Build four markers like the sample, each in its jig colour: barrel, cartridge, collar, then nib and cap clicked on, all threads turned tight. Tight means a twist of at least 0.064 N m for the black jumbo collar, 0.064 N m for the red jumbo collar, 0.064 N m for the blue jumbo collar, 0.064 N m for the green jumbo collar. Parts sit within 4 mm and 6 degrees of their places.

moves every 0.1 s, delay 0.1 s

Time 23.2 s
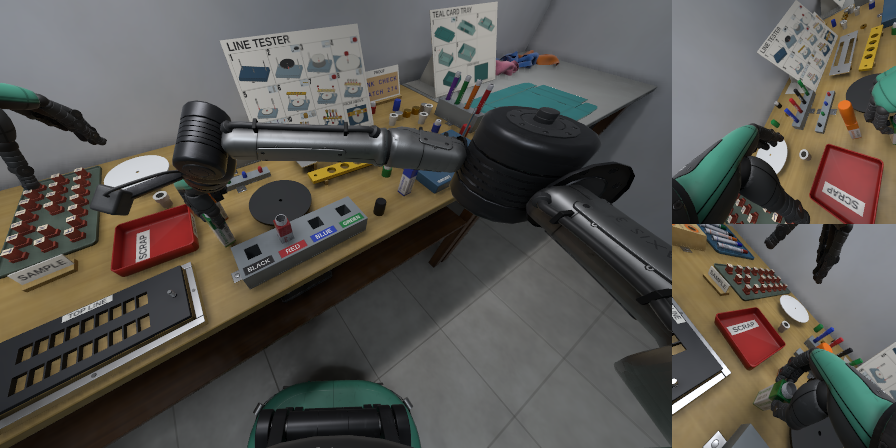C552 R445581323500600500424500565021t515529624i524565625m506565625r490540560l479540554e549536302 L395555329500600500484500401096t515512623i521394624m504394625r487393622l472396602e375528225

R529462508500505500500e524481502
R534462509500506500500e528480501
R537464510500506500500t501517495r500501498l500501498e530482499
R539467510500506499500
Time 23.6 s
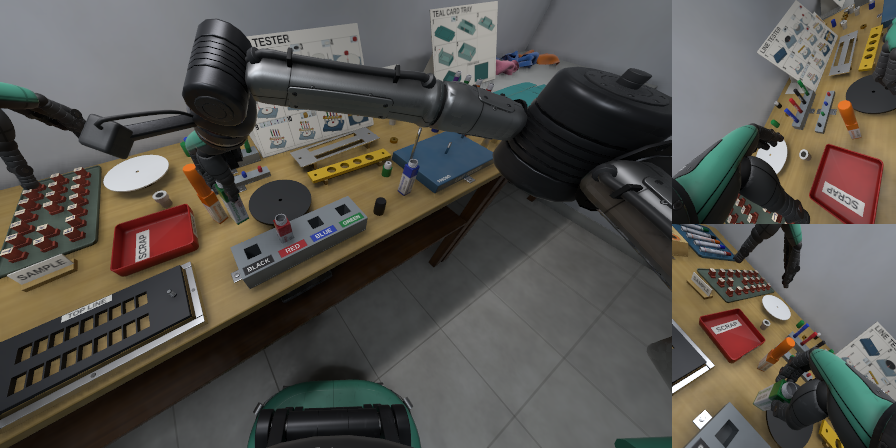C552 R458564326499600500429499570021t515529624i524565625m506565625r490541558l479541552e559528303 L395554329500600500484500401096t515512623i521394624m504394625r487393622l472396602e375527225

R543475511500506499500
R548487512499506499500r499501499
R550499513499506500500
R550509513500506500500e541506488
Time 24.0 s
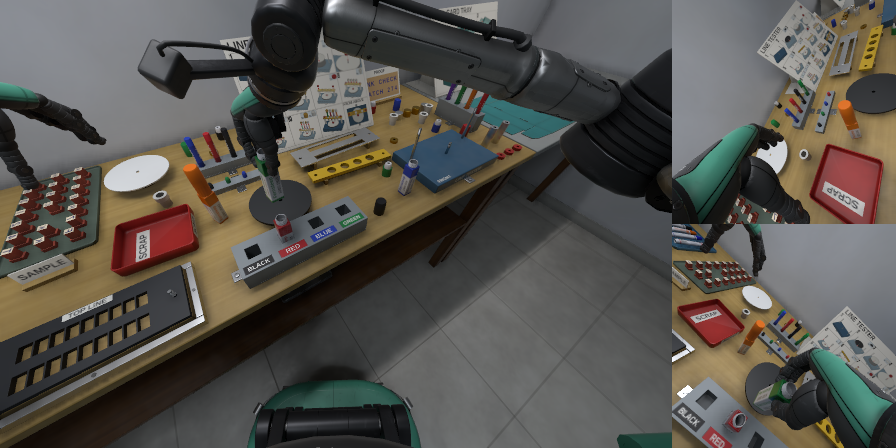C552 R477556331500600500436500577021t515529624i524565625m506565625r490542556l478542551e574525301 L395555329500600500484500401096t515512623i521394624m504394625r487393622l472396602e375528225

R548518512500506499500e539508486
R545522511499506499500e537511484
R541523510499506500500
R535522509500505500500
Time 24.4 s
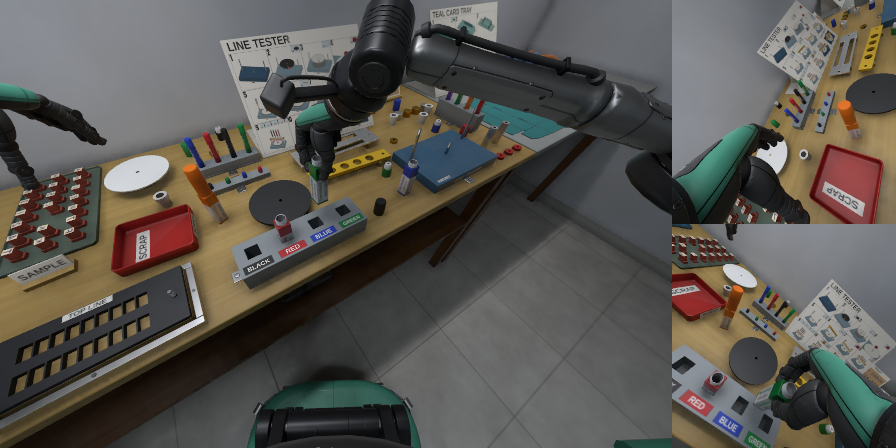C551 R497564337500600500443500582021t515529624i524565625m506565625r490542556l478542551e591529295 L395555329500600500484500401096t515512623i521394624m504394625r487393622l472396602e375528225

R524518505500503499500
R513512503500502499500
R506507502
R503503501
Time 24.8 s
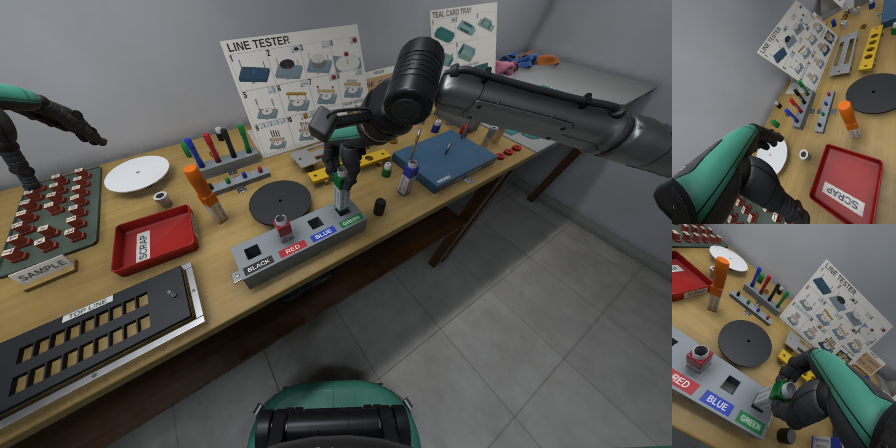C551 R506571339500600500447500585021t515529624i524565625m506565625r490542556l478542551e600534290 L395555329500600500484500401096t515512623i521394624m504394625r487393622l472396602e375528225

hold
hold
R500500500
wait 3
R500502500501499500500
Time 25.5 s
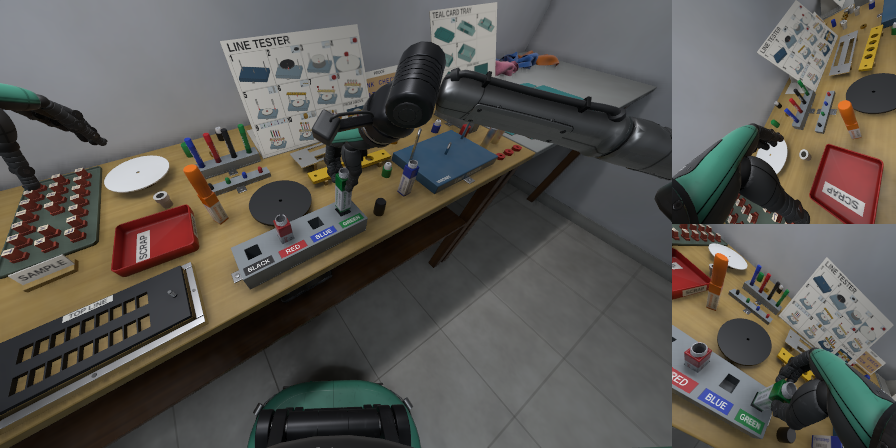C551 R507572339500600500447500585021t515529624i524565625m506565625r490542556l478542551e600534290 L395555329500600500484500401096t515512623i521394624m504394625r487393622l472396602e375528225

R500504500
R501505500501499500500
R501505500
R500505500
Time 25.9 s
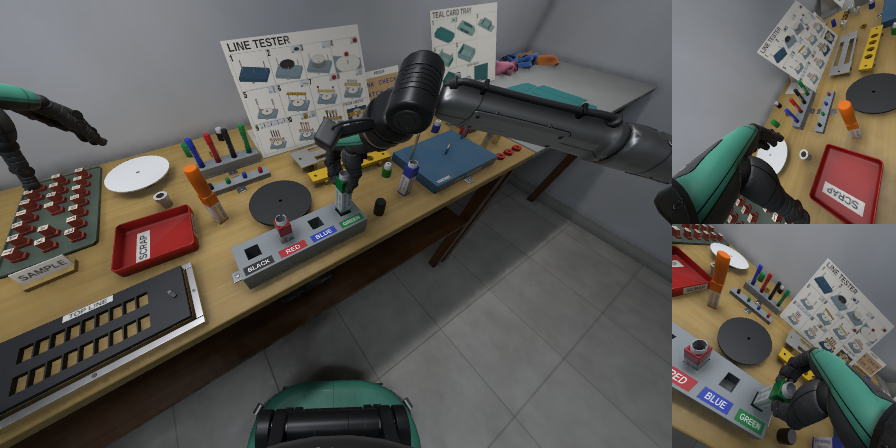C551 R507573339500600501446499584021t515529624i524565625m506565625r490542556l478542551e601535290 L395555329500600500484500401096t515512623i521394624m504394625r487393622l472396602e375528225

R500505500
R500504500
R500503500
hold
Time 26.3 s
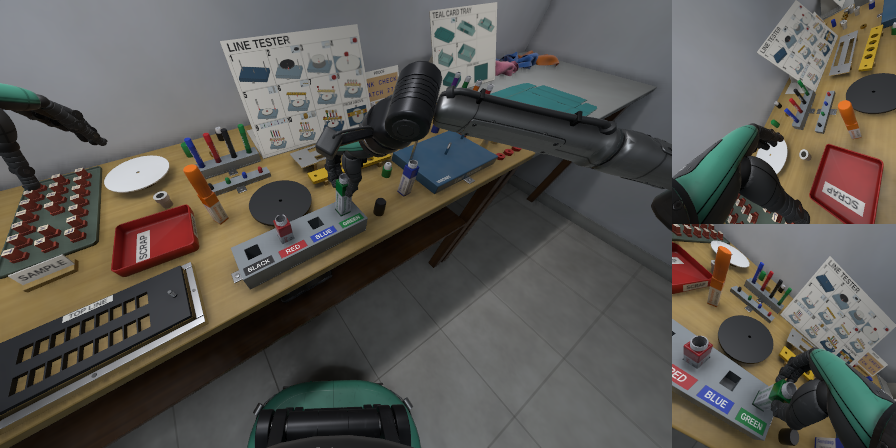C551 R507576340500600501446499584021t515529624i524565625m506565625r490542556l478542551e601536289 L395555329500600500484500401096t515512623i521394624m504394625r487393622l472396602e375528225

hold
R500500499
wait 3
R500507500
R500514500m500489495r500501500
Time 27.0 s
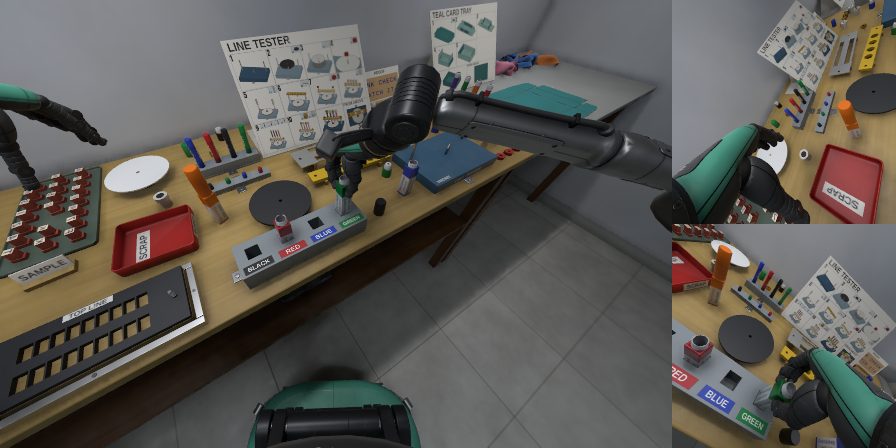C551 R507576339500600501446499584021t515529624i524565625m506565625r490542556l478542551e601536289 L395555329500600500484500401096t515512623i521394624m504394625r487393622l472396602e375528225

R500518500
R500517500e501504499
R500513499
R500506499
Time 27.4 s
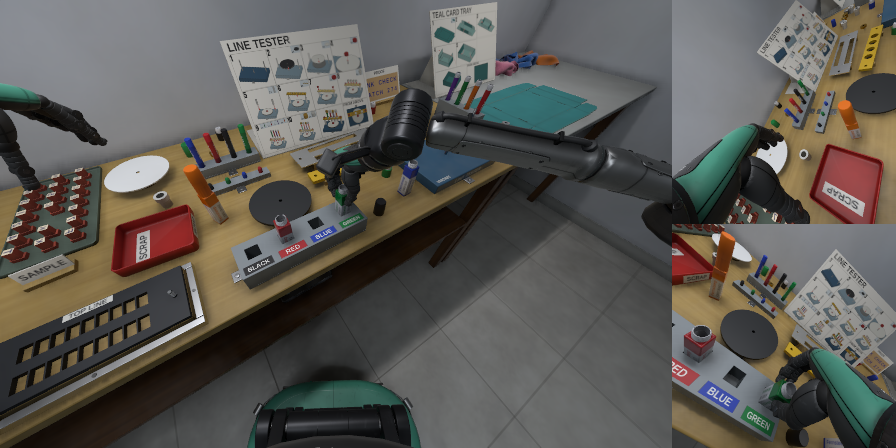C551 R507583340500600501446499584021t515529624i524565625m507564625r490543556l478542551e601539289 L395555329500600500484500401096t515512623i521394624m504394625r487393622l472396602e375528225

R500503499
hold
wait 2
Li501500500r500508501l500501501
Li502500500m501500500r500538496l502520507
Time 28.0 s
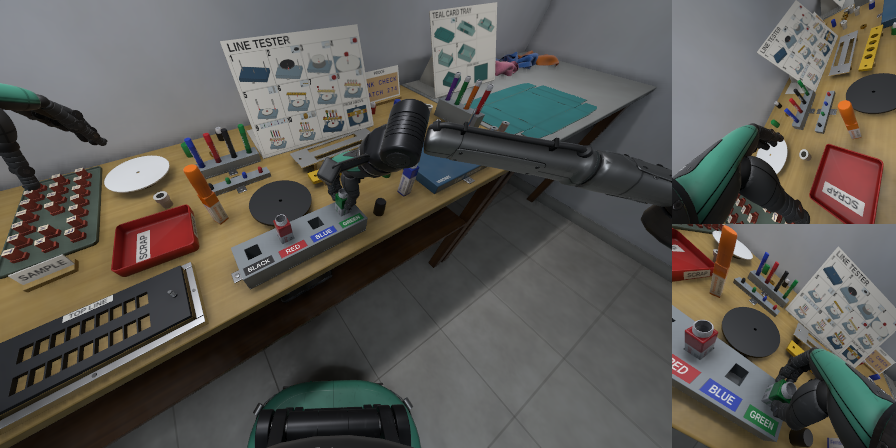C551 R507585339500600501446499584021t515529624i524565625m507564625r490543556l478542551e601539289 L395555329500600500484500401096t515512623i521394624m504394625r487393622l472396602e375528225

Lm502500500r502563471l505552499
Li502500500r502555450l507563472
Lr502529451l505543453
Lr501506474l502516460
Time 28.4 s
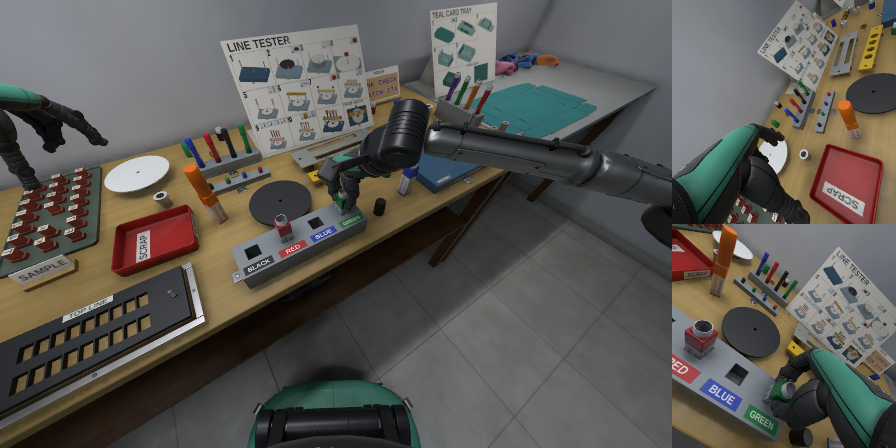C551 R507585339500600501446499584021t515529624i524565625m507564625r490543556l478542551e601539289 L395555329500600500484500401096t515512623i523394624m506394625r489454596l476446602e375528225

Ll500501483
Lr501500498l501500497
Rt500509498i499496499m499495498 L498500497500498500500t500495501i500509501m500506500r500500496l501499497
Rt500499500i500499500m500499500 L495502492500495500500t500489501i500514501m500511500
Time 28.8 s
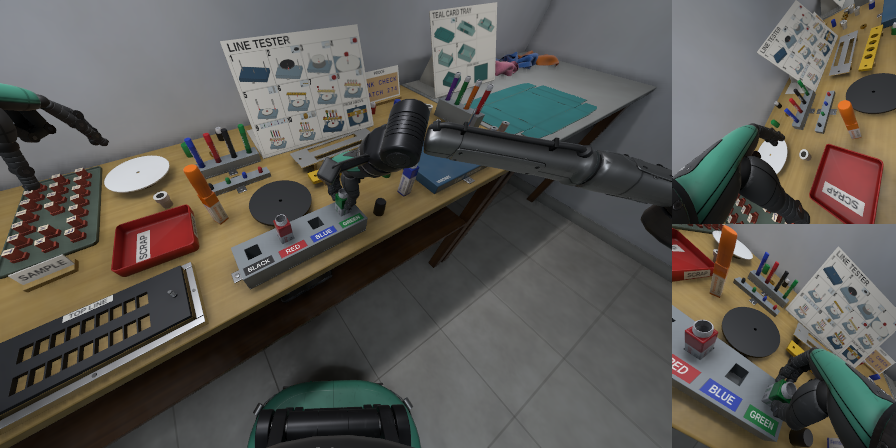C551 R507585339500600501446499584021t515529624i524565625m507564625r490543556l478542551e601539289 L395555329500600500484500401096t515512623i524395624m506394625r490460570l478462563e375528225

Ri500501500m500501500 L490504486500492500500t500489501i500514501m500512500
Rt500499500i500502500m500502500 L485505480500488500500t500487500i500511500m500512500l500500499
R500495500t500499500i500503500m500503500 L482506475500485500500t500488500i500511500m500512500
R500485500t500498500i500503500m500503500 L480507472500483500500t500487500i500511500m500512500
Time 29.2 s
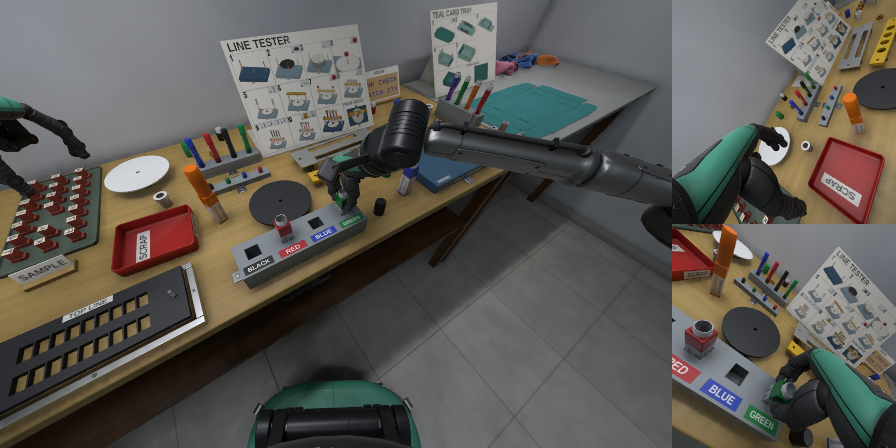C551 R507585339500600501446499584024t515527624i524566625m507565625r490543556l478542551e601539289 L392556325500600500493500400080t515502624i524409626m506405625r490460566l479461560e376524217

R501475500t500492500i500508500m500508500r500498503l500499503 L479507471500482500500t500488500i500504500m500512500
R503469500t500490500i500509500m500510500r500499503 L479507470500482500500t500495500i500505500m500505500
R514469500500501500500i500508500r500498507l501498506 L479508470500482500500t500497500m500504500
R532476500500503500500r500500504l501499504 L479508471500482500500t500498500i500503500
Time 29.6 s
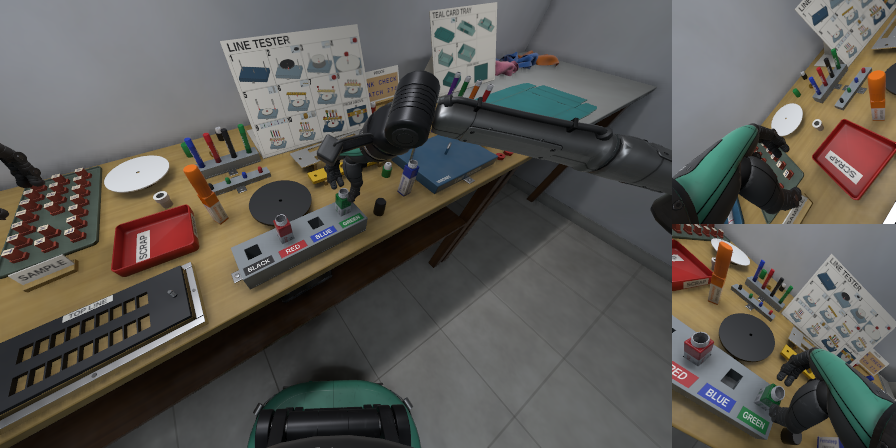C551 R508578339500600501446499584034t515522624i524572625m507571625r490542557l478541552e601536289 L383559313500600501519501402053t515487624i524419626m506419625r490460566l479461560e380518202

R547484499499505500500r500499503l500500502e531491473 L480507471499482500500t501484498i499508499m500509498r500499498l500500498e513493475
R554488498499505500500r500500502l500500502 L480507471499482500500t500498500i500502500m500501500r500499500l500500499
R555490499500505500500r500500502 L479507471500482500500i500499500
R555491499500506500500r500500502 L479507470500482500500t499507501r500500501l501500501
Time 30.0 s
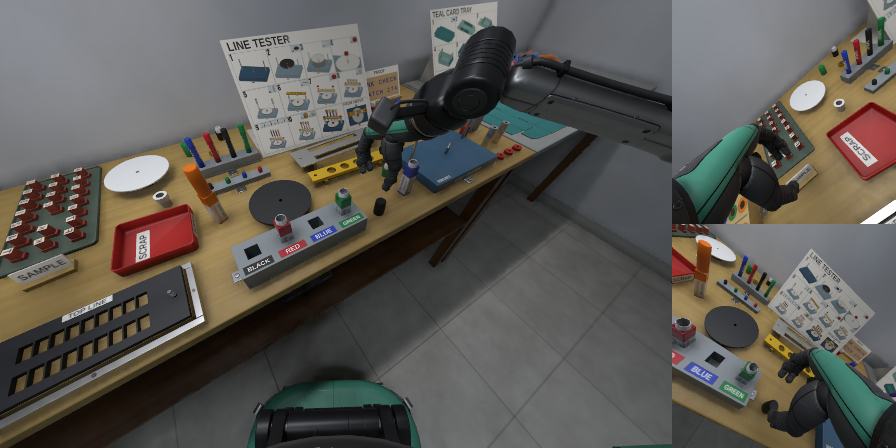C552 R523568339500600501450499587046t515516624i524578625m507578625r490541562l478540556e613532279 L374563300500600500544500410039t516479624i523425625m506425624r490460565l478461559e386514191

R555491498499506500500r500500502l501500502 L479508470499482500500
R555491499499505499500 L479508471499482500500
R555491499499505499500r500499501 L479508471500482500500
R555491499500506500500r500499501 L479508471500482500500
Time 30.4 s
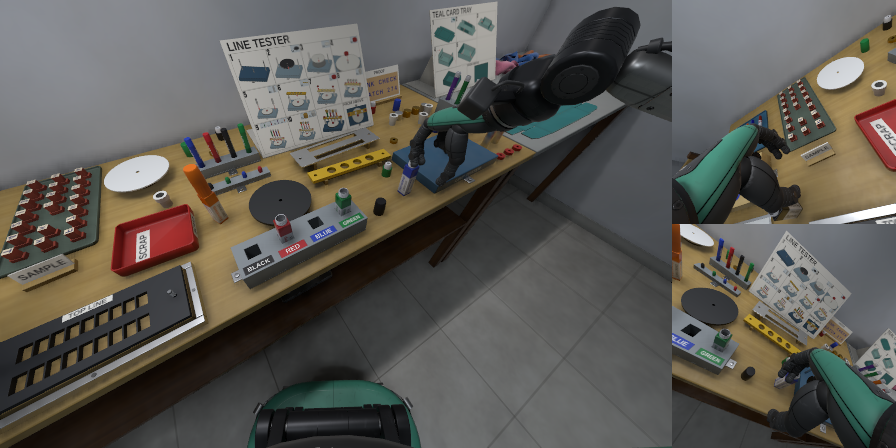C551 R550564339500600501458499591047t515516624i524578625m507578625r490541565l479539559e624532262 L364566286500600500569500428046t515484625i524423625m506422625r490460566l479461560e392510183

R555491499500506500500 L480507472499483500500e510498489
R555491499499505500500 L481508474499484501500
R555491499499505500500 L485509480500487501500
R555491499500506499500 L491509487500492500500
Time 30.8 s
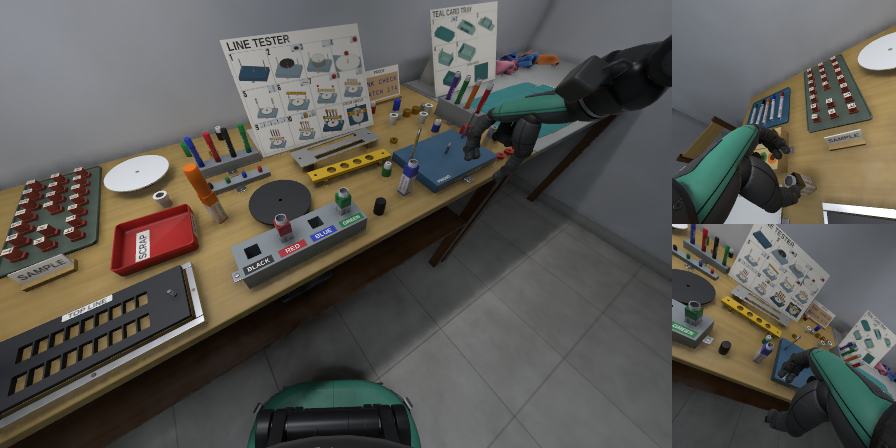C552 R574560338499600500466500594047t515516624i524578625m507578625r490540566l479539559e630530247 L355570273500600500586500448047t515484625i524423625m506422625r490460566l479461560e397508178

R554491499500506499500 L495507493499496500500
R550492499500505500500 L497504497499498500500
R541493499500504500500 L499502499500499500500
R530495499499503499500
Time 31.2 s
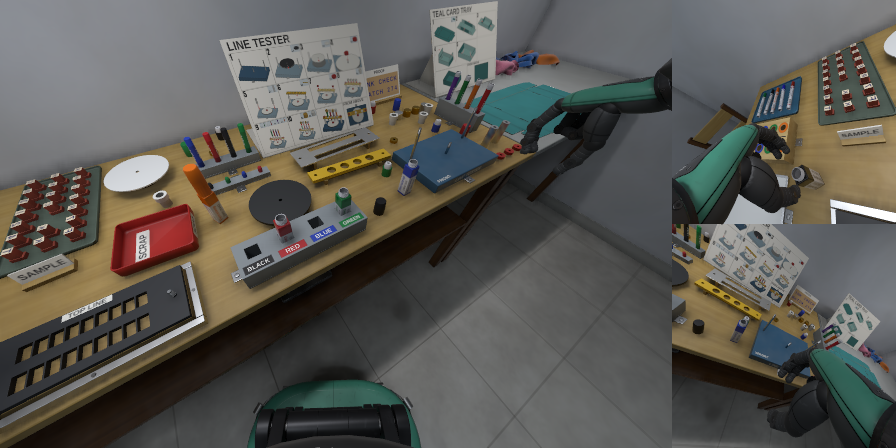C552 R594556338500600500473500596047t515516624i524578625m507578625r490540566l479539559e632529238 L352573270500600500590500455047t515484625i524423625m506422625r490460566l479461560e398508177

R518497500499502499500
hold
hold
hold
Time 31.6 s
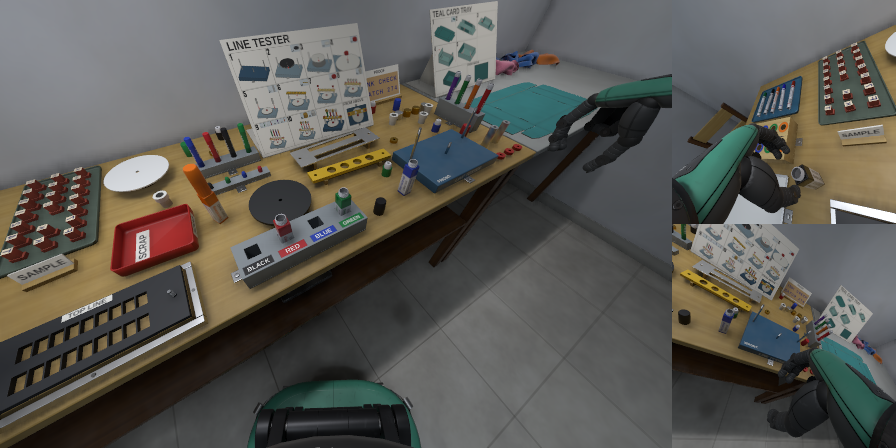C552 R606555337500600500476500597047t515516624i524578625m507578625r490540566l479539559e632529236 L352573269500600500590500456047t515484625i524423625m506422625r490460566l479461560e398508177

hold
L500507499
L501515499500501500500
L501522499
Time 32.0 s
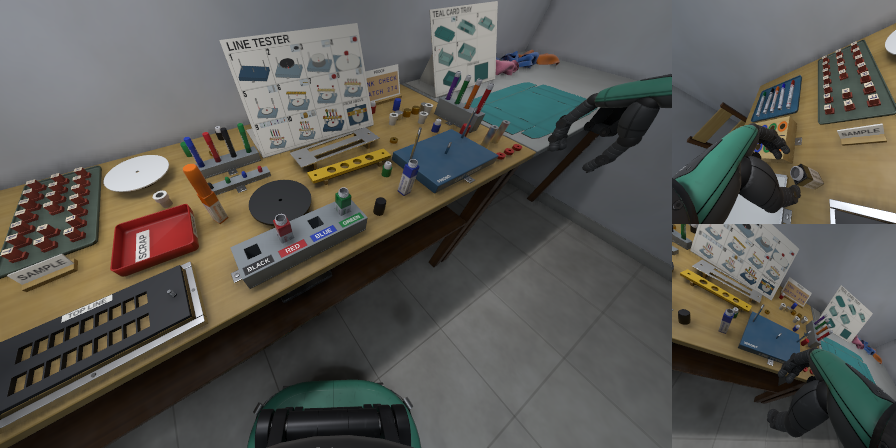C552 R606555337500600500476500597047t515516624i524578625m507578625r490540566l479539559e632529236 L352575269500600500590500456047t515484625i524423625m506422625r490460566l479461560e398508177

L500525500
L500524500
L500519500
L500510500
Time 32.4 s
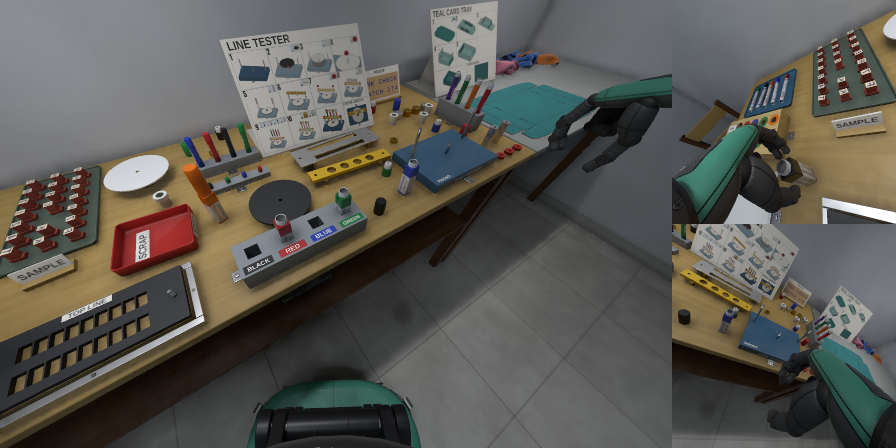C552 R606555337500600500476500597047t515516624i524578625m507578625r490540566l479539559e632529236 L352584269500600500589500455047t515484625i524423625m506422625r490460566l479461560e396509179

hold
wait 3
Lt500493500i500505500m500505500
hold
Li500505500m500505500
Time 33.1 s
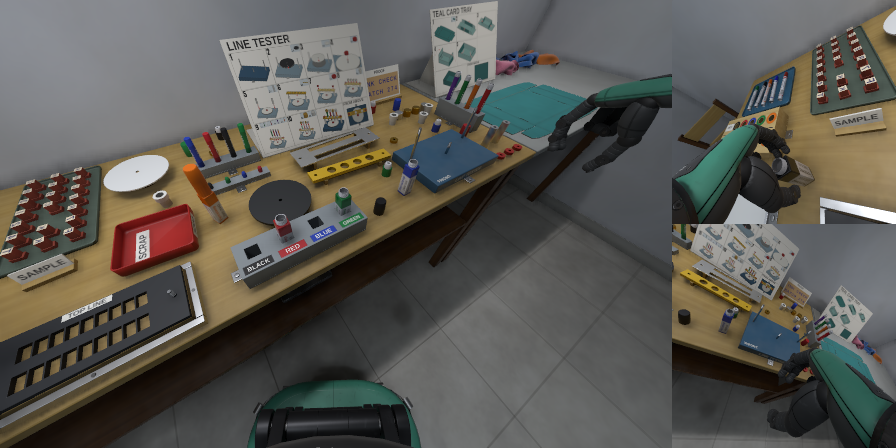C552 R606555337500600500476500597047t515516624i524578625m507578625r490540566l479539559e632529236 L352587269500600500589500455045t515483625i524423626m506423625r490460566l479461560e395510179

Lt500495500i500505500m500505500
Lt500496500i500505500m500505500
Lt500496500i500505500m501505500
Lt500495500i500505500m501505500
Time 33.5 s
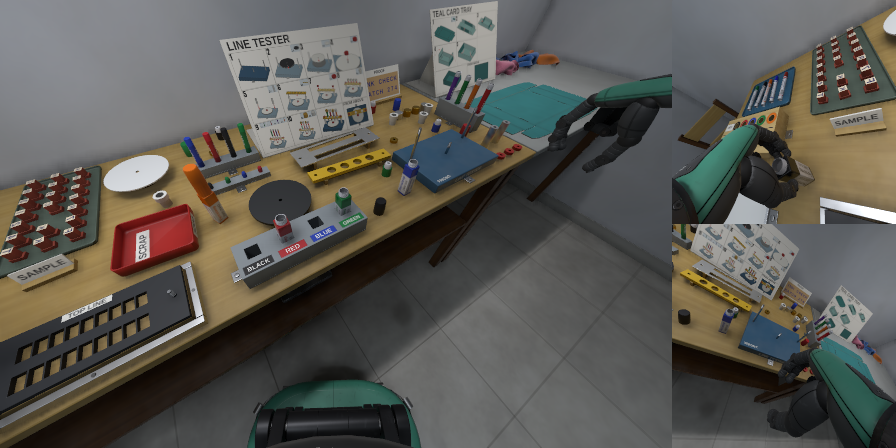C552 R606555337500600500476500597047t515516624i524578625m507578625r490540566l479539559e632529236 L352587269500600500589500455030t515475625i524430626m506430625r490460566l479461560e395510179

Lt500495500i500505500m500505500
Lt500495500i500506500m500505500
Lt500496499i500502499m500502499
Lt501489497i499504498m500504498r500500498l500500498
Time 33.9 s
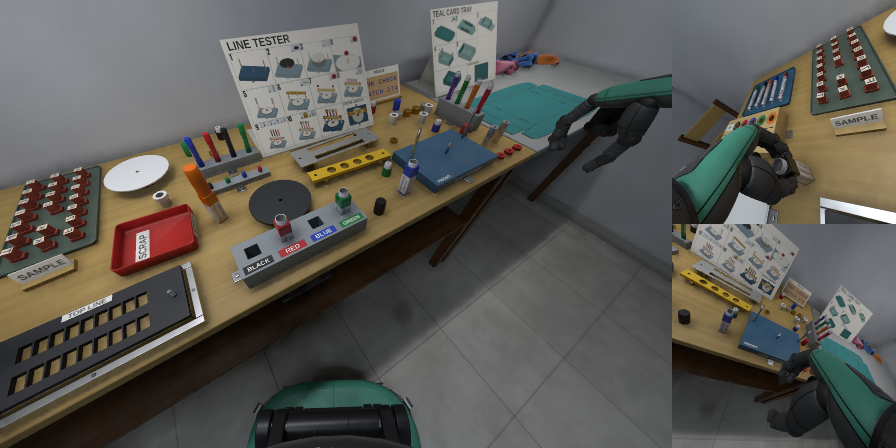C552 R606555337500600500476500597047t515516624i524578625m507578625r490540566l479539559e632529236 L352587269500600500589500455023t515473625i524435626m506434626r490460566l479461560e395510179

Lt502482494i499507497m499506496r500500497
Lt502482494i499508498m499508497l501500497
Li499509498m499509497r500500497l501500497
L500495500t501483495i499510498r500500497
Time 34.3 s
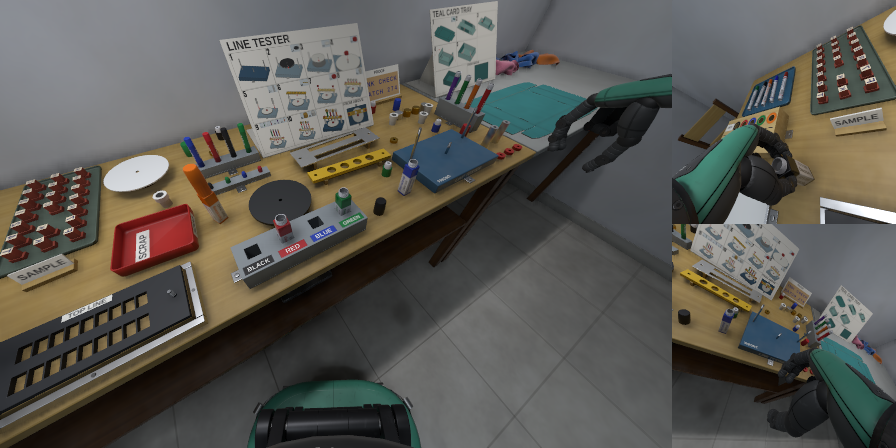C552 R606555337500600500476500597047t515516624i524578625m507578625r490540566l479539559e632529236 L352587269500600500589500455021t515471624i524435625m506434625r490460564l479461558e395510179

L501486500m500509497l500500498
L503476503500501500500r500500497l500500498e504499496
L508468510500502500500
L514463518500504500500r500499497l500499498
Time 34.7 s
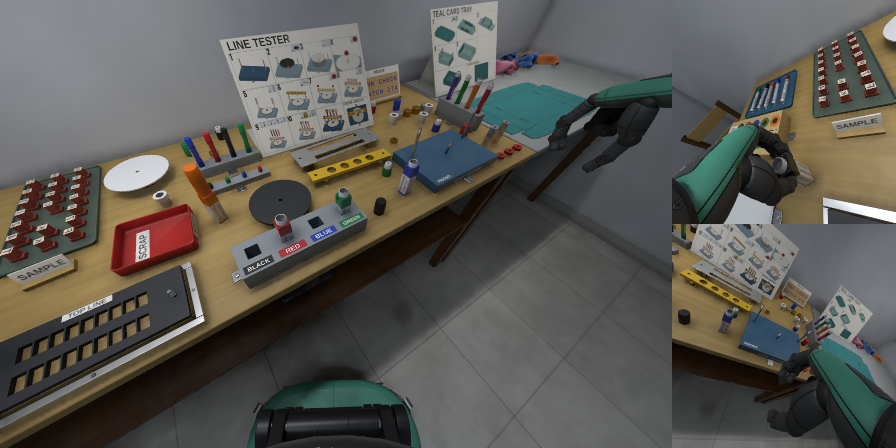C552 R606555337500600500476500597047t515516624i524578625m507578625r490540566l479539559e632529236 L353581270500600500589500455021t515471624i524435626m506435625r490460561l479461555e397509178

L520463525500505500500
L525467531500506500500
L529472534500507500500r500499498l500499498
L533479535500507500500
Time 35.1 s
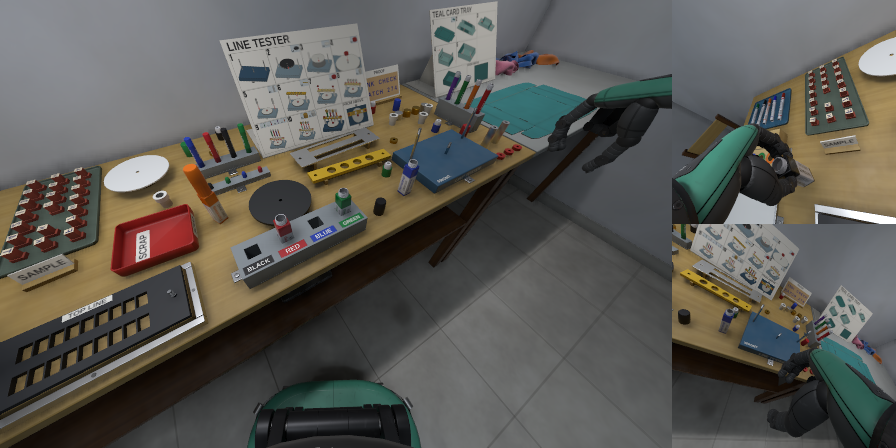C552 R606555337500600500476500597047t515516624i524578625m507578625r490540566l479539559e632529236 L359568278499600500586501450021t515471624i524435626m507435625r490459558l479460553e394508182

L537488535500506500500e478508530
L540494534500506500500r499499499l500499499
L542498532500506500500
L544500530500506499500
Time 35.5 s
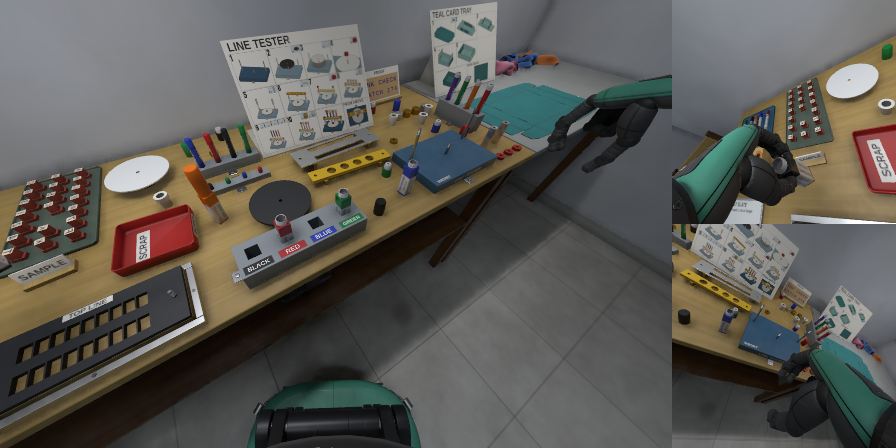C551 R606555337500600500476500597047t515516624i524578625m507578625r490540566l479539559e632529236 L377560295499600500580501441021t515471624i524435626m507435625r490458556l478459551e385511194

L545500528500507499500
L547500524500507500500
L549500521500506500500
L550500517500506500500
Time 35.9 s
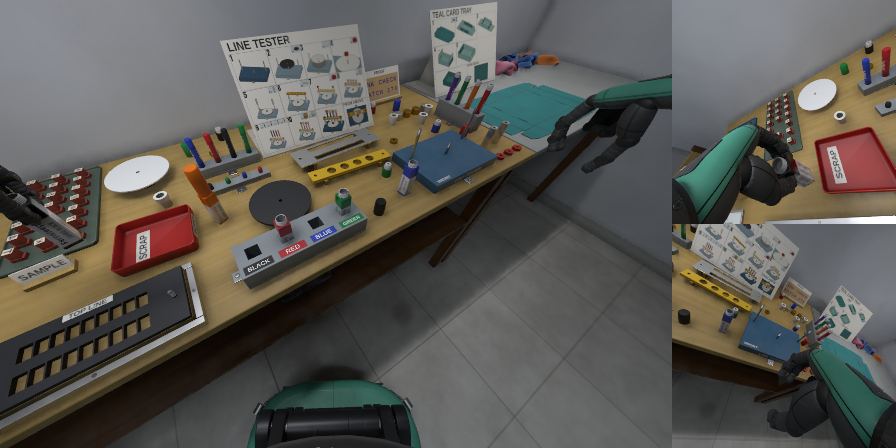C551 R606555337500600500476501597047t515516624i524578625m507578625r490540566l479539559e632529236 L396560307500600500574500433021t515471624i524435626m507435625r489458556l478458551e377518213

L551501514500506500500
L552501511500507500500
L553500508500507500500e513535558
L554501505500506500500e516522554
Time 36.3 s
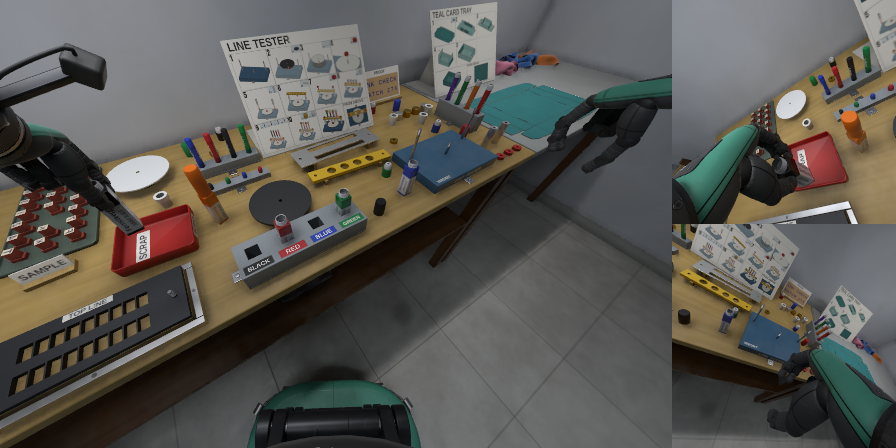C551 R606555337500600500476501597047t515516624i524578625m507578625r490540566l479539559e632529236 L418560313500600500568500427021t515471624i524435626m507435625r489458556l478458551e376535238

L554502502500506499500e519504548
L553506499500506500500e517491541
L551510496500507500500e518486536
L548515493500506499500e519487532
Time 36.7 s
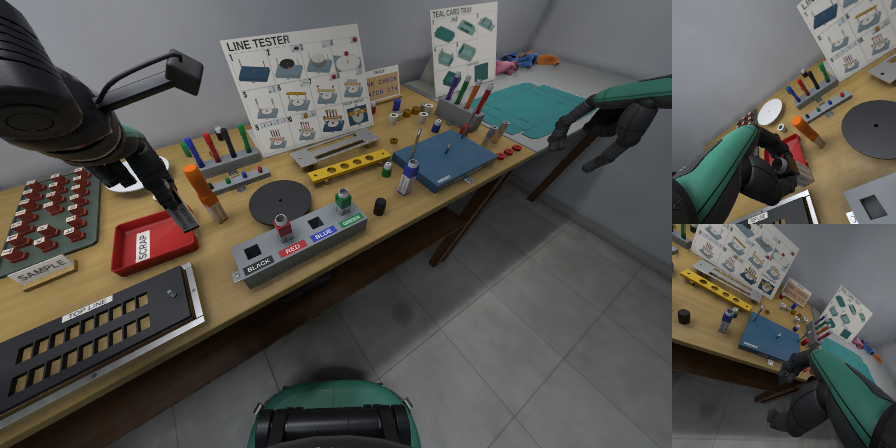C551 R606555337500600500476500597047t515516624i524578625m507578625r490540566l479539559e632529236 L442561315499600500561501421021t515471624i524435626m507435625r489458556l478458551e384539259

L543518493500505499500e518488528
L532517494500505499500e514487519
L519514496e507489510
L509509497e505493505
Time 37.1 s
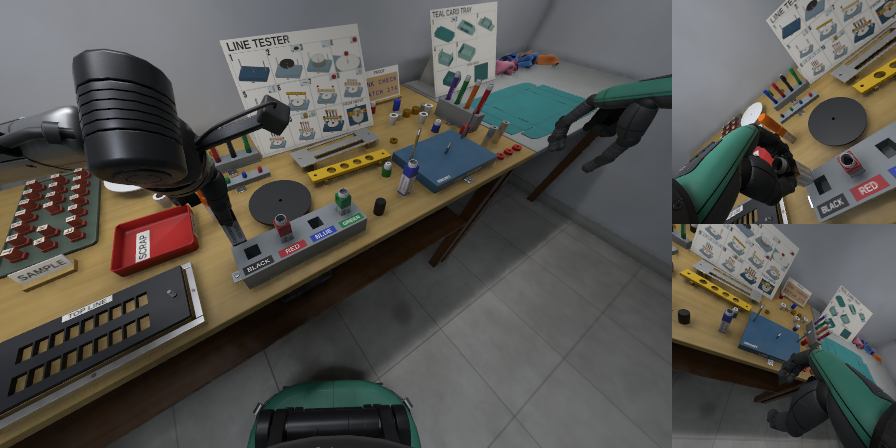C552 R606555337500600499476501597047t515516624i524578625m507578625r490540566l479539559e632529236 L460569312499600500554501416021t515471624i524435626m507435625r489458556l478458551e391533271

L504505498499501500500e502494502
L502502500e499493500
Le501493500
hold
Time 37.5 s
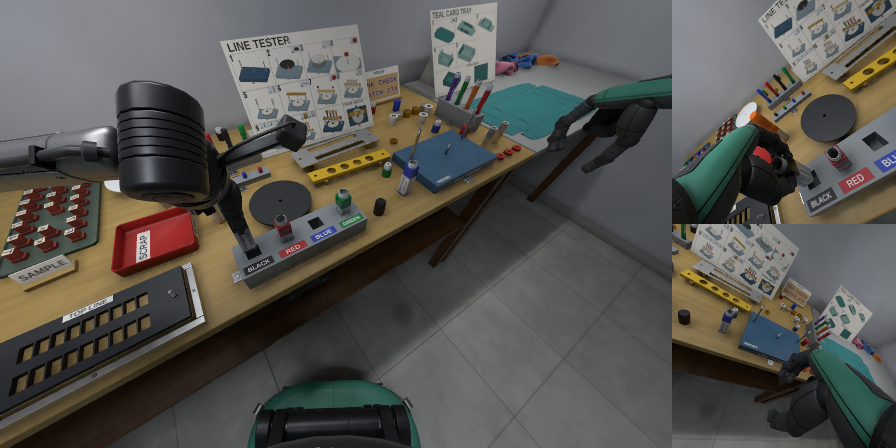C551 R606555337500600500476500597047t515516624i524578625m507578625r490540566l479539559e632529236 L463571311499600500553500415021t515471624i524435626m507435625r489458556l478458551e393530273

Le499494499
hold
hold
hold
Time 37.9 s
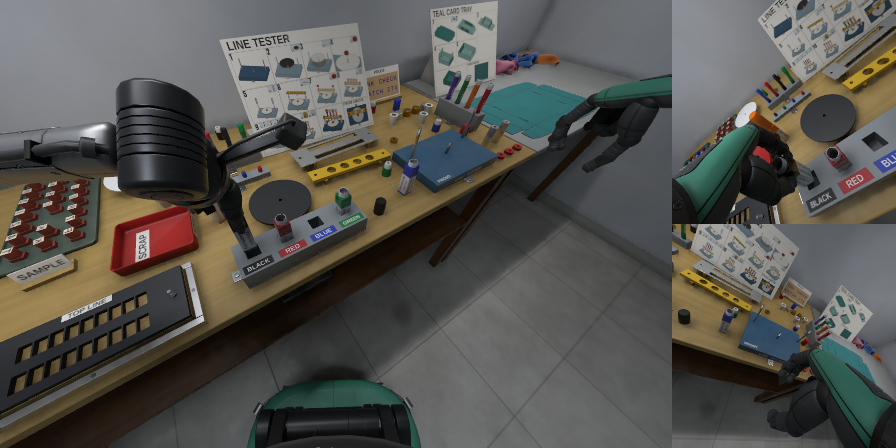C552 R606555337500600499476501597047t515516624i524578625m507578625r490540566l479539559e632529236 L463571311500600500553500415021t515471624i524435626m507435625r489458556l478458551e392527273

hold
L501503498502499499500e500497499
L501507496503499499500e499496498
L501508496e499497499
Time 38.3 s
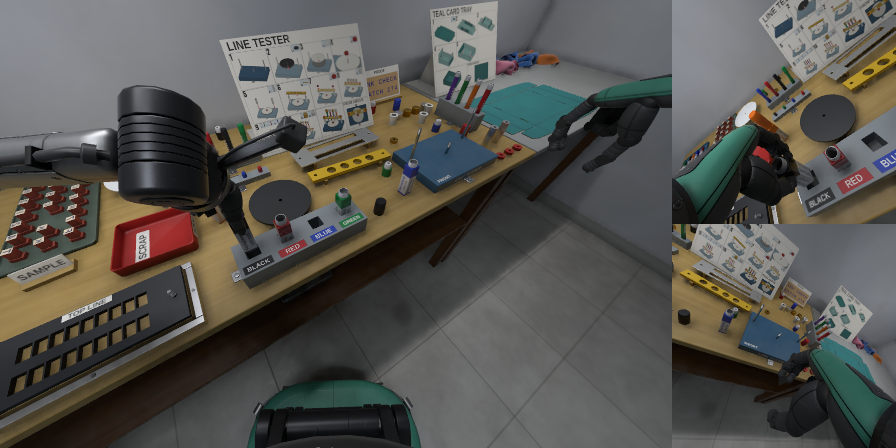C552 R606555337500600500476500597047t515516624i524578625m507578625r490540566l479539559e632529236 L463572311500600501553500415021t515471624i524435626m507435625r489458556l478458551e392527272

L501508497502500500500t502483495i498510497r500499500e500498500
L500506499
L500504500
L500505500
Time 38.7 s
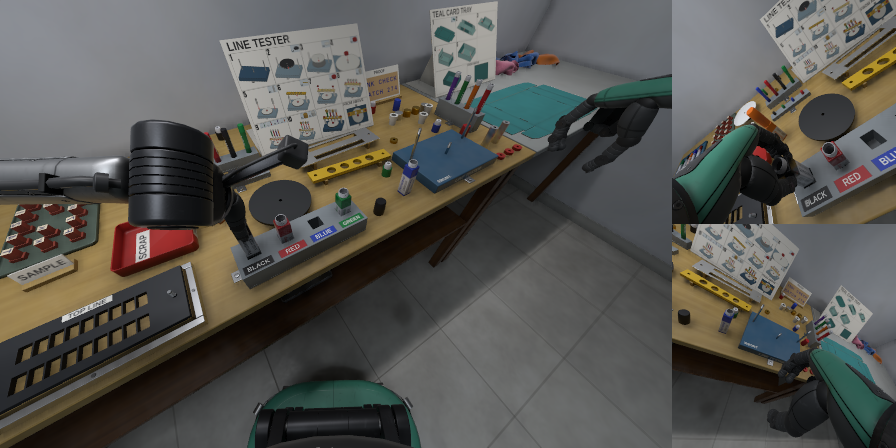C552 R606555337500600500476500597047t515516624i524578625m507578625r490540566l479539559e632529236 L463575310500600504553503416021t515471624i524435626m507435625r490457556l478458550e392526272

L500504500
hold
hold
hold
L500507500
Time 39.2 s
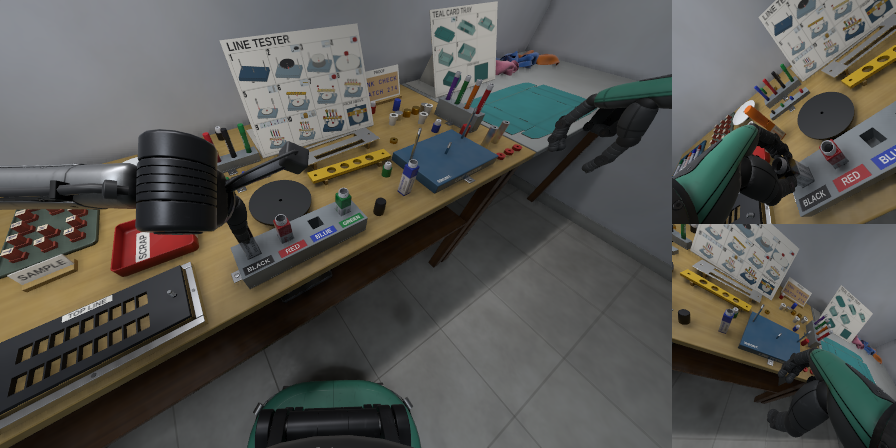C552 R606555337500600500476500597047t515516624i524578625m507578625r490540566l479539559e632529236 L463577310500600504553503416021t515471624i523435626m506435625r490457556l478458550e392527272

L500515500
L500518499
L499516499
L500512500
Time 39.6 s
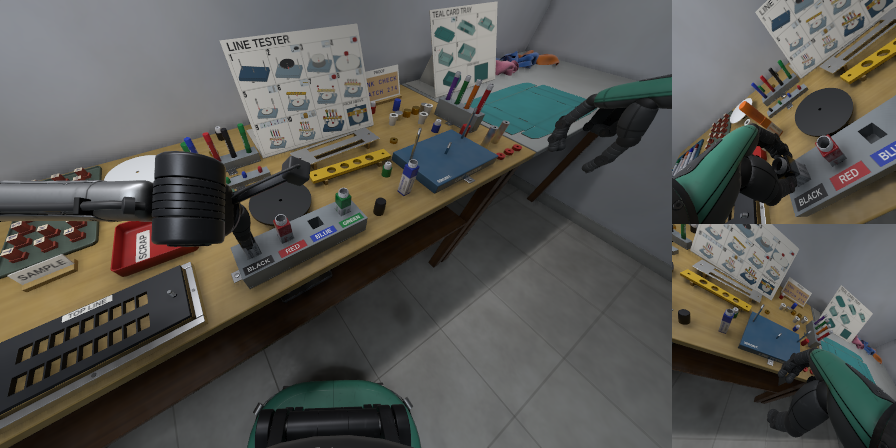C552 R606555337500600500476500597047t515516624i524578625m507578625r490540566l479539559e632529236 L463582310500600504553503416021t515471624i523435626m506435625r490457556l478458550e392529272

L500507500
L500503500
hold
hold
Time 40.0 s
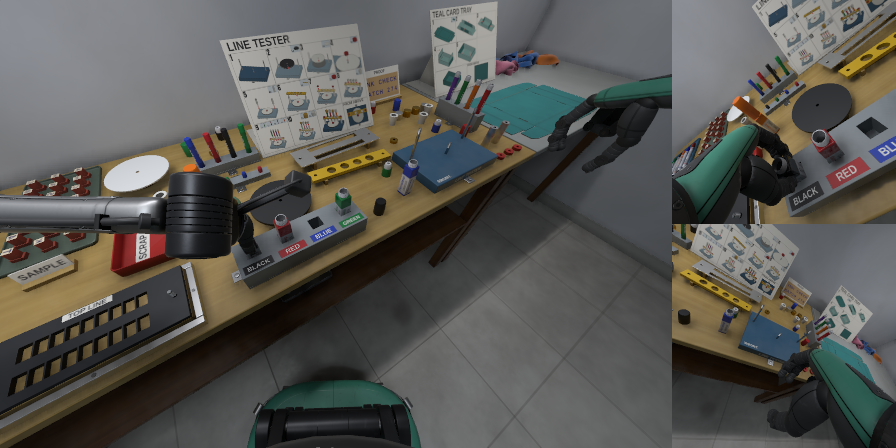C552 R606555337500600500476500597047t515516624i524578625m507578625r490540566l479539559e632529236 L463586310500600504553503415021t515471624i523435626m506435625r490457556l478458550e392531273

R492502504500499500500 Lt501491498i499505499m500504499
R482505509500497500500 Lt499500500i500501500m500501500
R471509515500494500500 Lt500501500i500499500m500499500
R462511520500493500500 L500499500t500501500i500498500m500498500
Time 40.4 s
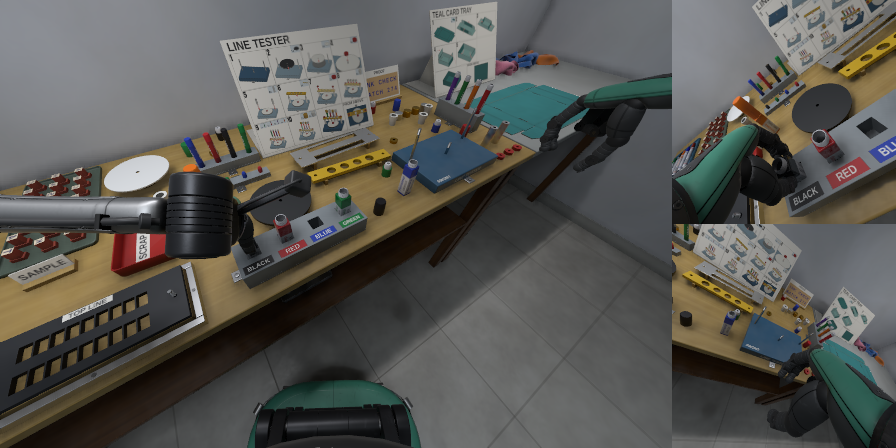C551 R603555339500600500475500597047t515516624i524578625m507578625r490540566l479539559e631529239 L463586310500600504553503416022t515471624i523435626m507435625r490457556l478458550e392531273

R456513523500492500500e494502533 L500492500t500502500i500497500m500498500
R453514524501491500500e491502534 L500483500t500502500i500497500m500497500
R452513525501491500500e488502537 L500474500t500508500i500492500m500492500r500502503l501501503
R452515524500491501500 L498470501500501500500t500510500i500490500m500490500r500503504l500501503e498485496
